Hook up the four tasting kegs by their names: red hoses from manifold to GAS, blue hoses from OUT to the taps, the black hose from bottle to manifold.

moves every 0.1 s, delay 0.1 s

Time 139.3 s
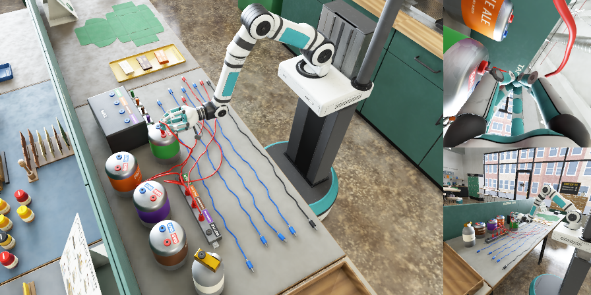C551 R441764493409499459482412543007t500488646i500500639m509508646r495508645l488500646e534671534

Rt500510495i499501500m489489492r507490493l515501492
Rt500516490i492503494m485483485r511483487l521504487
Rt500515491i493502495m485484486r510484488l520503488
Rt500513492i494502497m487485488r509485490l517503490
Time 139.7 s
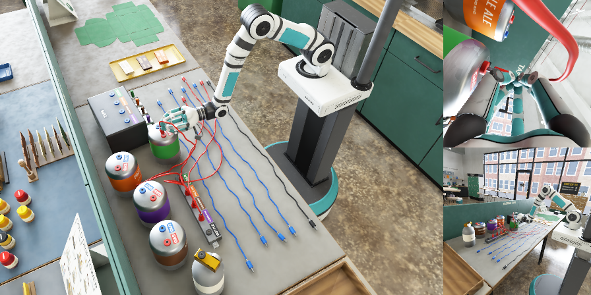C551 R441765494409500459481412543007t500489647i501500640m509508647r496509645l490499645e534671534

Rt500512493i496502498m488487489r508486491l515502491
Rm489488490r507487491l514502491
Rt500511494i497501499m489488491r506488492l513502492
Rt500510494i498501499m490489492r506489493l512502493
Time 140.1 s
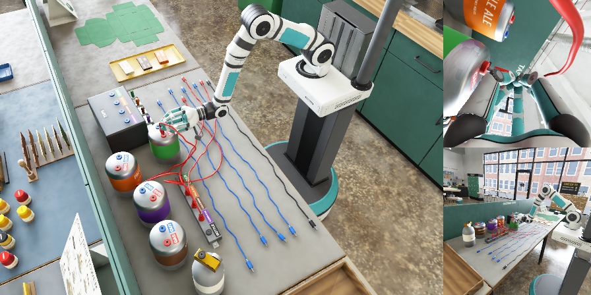C551 R441765494409500459481412543006t500488647i501500640m508508646r496509645l490499645e534671534

R501502501502500496500t500509495i499500500m491490493r505490494l510501494
R500506500506500490500t500507496i502500502m492493494r503492496l508501496
R499508500508500486500t500501500i510497507m498501500r498500501l499498501
R499509500509500484500
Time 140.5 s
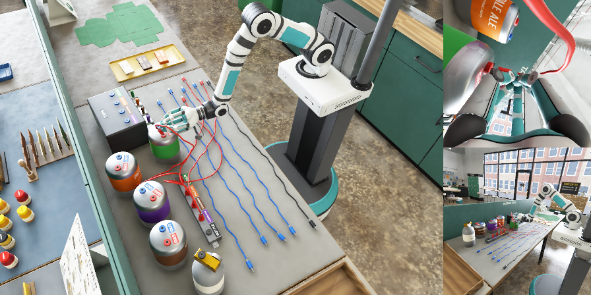C551 R441767493409508459475411539007t500488647i501499640m509508647r495509646l490498646e536668535

R499509499509499484500
R498509499509499485500l501500500
R498508500508500487500
R500505500506500490500
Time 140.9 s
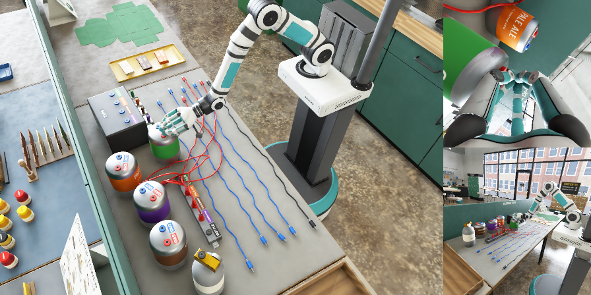C551 R440772493414534461454415527010t500486648i507498645m508511648r494510647l489496647e540662536

R501503501504500493500
R503503502
R503499502t500501499
R501491501
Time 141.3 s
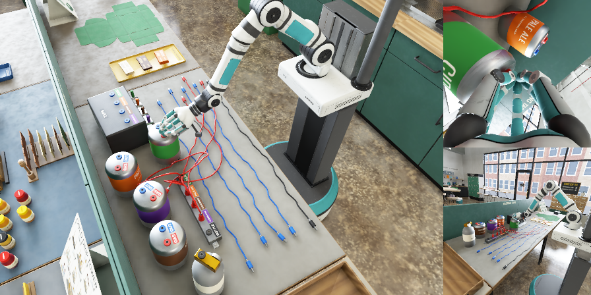C551 R441774493418545464446419522009t500489647i508498645m508511648r494510647l489497647e542660537

R498486500
hold
R500497501t500502499
hold
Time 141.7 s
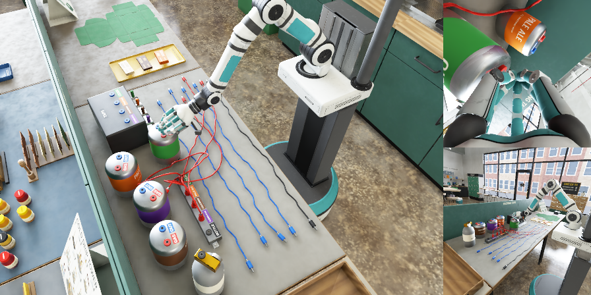C551 R440771493419545464445419521010t500487647i509497646m508511648r494510647l489496647e544658538

hold
R504494502497502497500t500499499i504498500m500500498r498502499l498499499
R508489504494504494500t500495499i507497500m502503498r496504499l494498499
R511487505491507491500t500492499i510496500m505506499r494507500l491497500
R513488506488510487500t500490500i512496501m506509500r493509501l489497501
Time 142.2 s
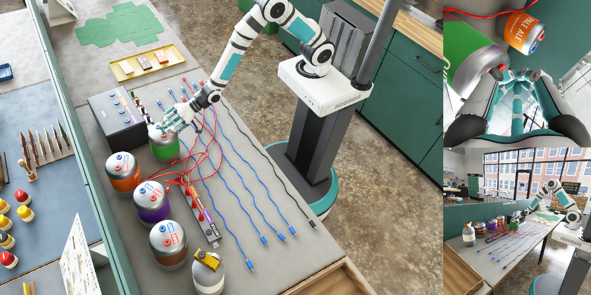C551 R442769493420547464442423527012t500486647i512496646m508511647r492511646l487496646e546655539

R516490506487512484500t500489500i512496501m507510501r493510501l488496501
R518492506486513483500t500488500i512496500m507510500r493510500l488496500
R519495506486514482500t500488500i512496500m508510500r493510500l488496500
R519497506487515482500t500488500i512496500m508510500r493510500l488496500
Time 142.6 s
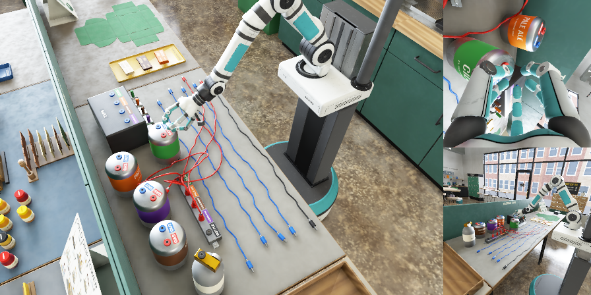C551 R449765495426558467434444551037t500473647i525492647m515521647r485521647l475492647e554649541

R519499505488516483500t500489500i512496500m508510500r492510500l488496500
R519501504489516483500t500490500i511497500m507510500r493510500l489496500
R519503503489516482500t500493500
R519504503490517482500
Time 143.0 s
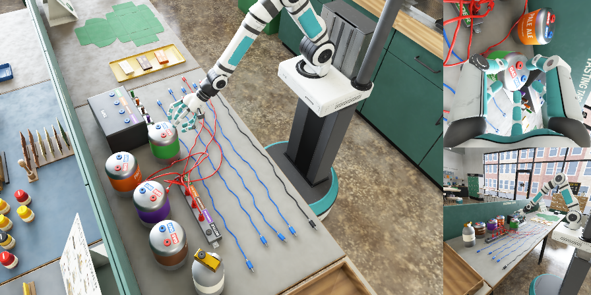C551 R457765497436571472439474574065t500459647i538487646m524533646r476532647l461487647e560644543

R518505504491518483500
R518506503492518483500
R518507503493519483500
R517508504494520484500
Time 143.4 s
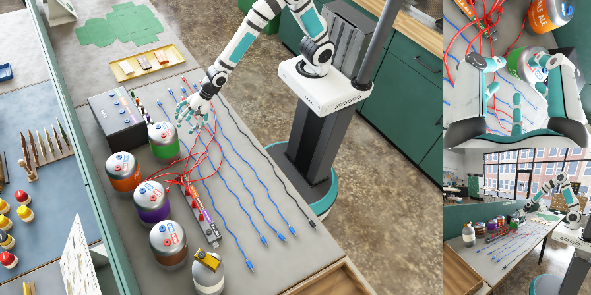C551 R466768498450583476458500591074t500455647i543486646m527537646r474536647l457486647e562643543

R516508504496521484500
R516509503497521484500
R516509503497521485500
R515509503498522485500
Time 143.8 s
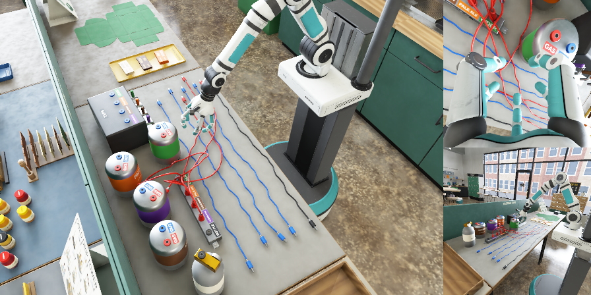C551 R474773500465592484490513599074t500455647i543486646m527537646r474537647l457486647e561644542

R515511502500522485500
R514512502501522485500
R513513502502522486500
R512513502503522487500
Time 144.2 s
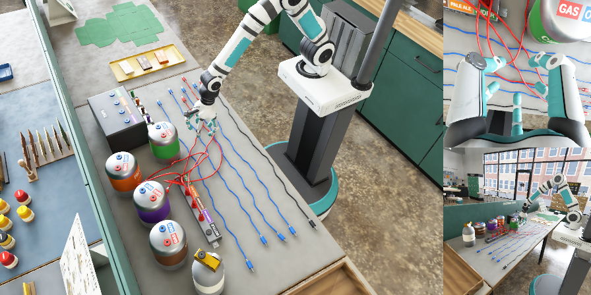C551 R481778501483598492527512595074t500455647i543486646m527537646r474537647l457486647e558646540

R509512502503519490500
R506510502503514492500
R504508502502508495500
R502507501500504498500
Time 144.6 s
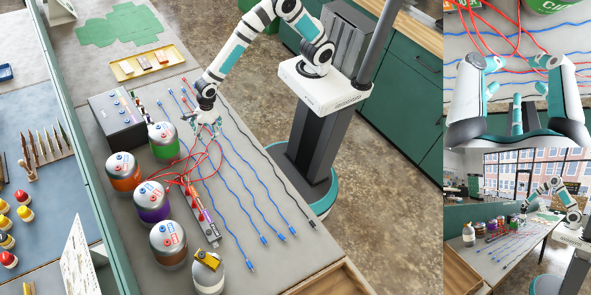C551 R485783501498600500554501584074t500455647i543486646m527537646r474537647l457486647e553651536

hold
hold
R501499501500500500500
hold
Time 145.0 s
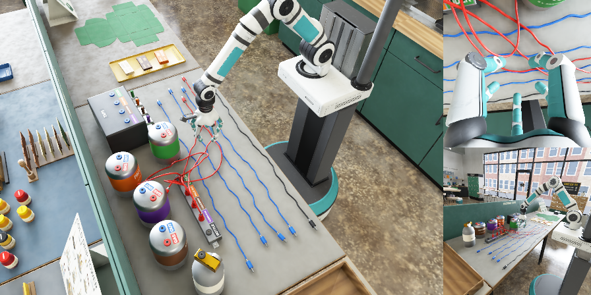C551 R485785501500600500557500582074t500455647i543486646m527537646r474537647l457486647e551652536

R500500499t500502500i499500500m499499500r501498500l502501500
R497501489500502500500t500505500i496501500m497496500r503496500l505502500
R494504478500505500500
R493509472500506500500t500505500i496501500m497496500r503496500l505502500
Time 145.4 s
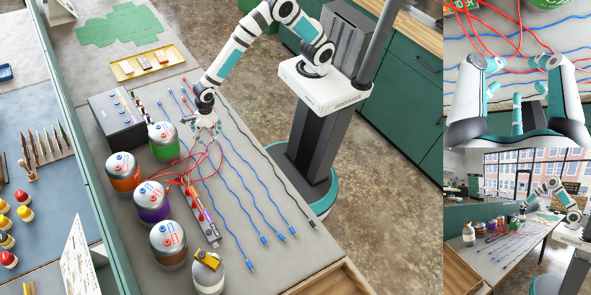C551 R484786498500600500559500581069t500458647i541487646m525535646r475534647l460487647e551653534

R492514470500506500500t500505500i496501500m497496500r503496500l505502500
R493521471500506500500t500505500i496501500m497496500r503496500l505502500
R493526474499506500500t500505500i496501500m497496500r503496500l505502500
R495528480499504500500t500505500i496501500m497496500r503496500l505502500
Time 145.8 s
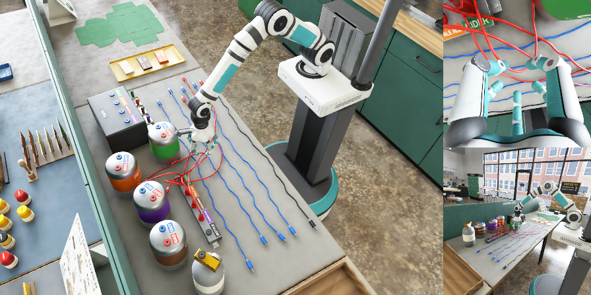C551 R481794484501600501567499575058t500464647i536488646m522530646r478530647l465489647e546662526

R497528488500503500500t500505500i496502500m498496500r503496500l505501500
R499523495t500505500i496502500m498496500r503496500l505501500
R500516499499500501500t500505500i496502500m497496500r503496500l505501500
R500507501t500505500i496501500r503496500l505502500
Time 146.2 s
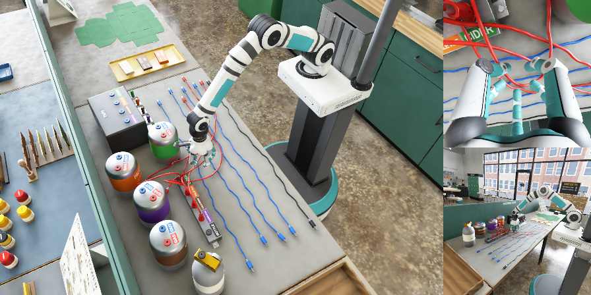C551 R480806479501600501569499572047t500470647i532490646m519526646r482526647l471490647e541672520

Rt500505500i496501500m497497500r503496500l505502500
Rt500505500i496501500m497496500r503496500l505502500
Rt500505500i496501500r503496500l505502500
Rt500505500i496501500m497496500r503495500l505502500
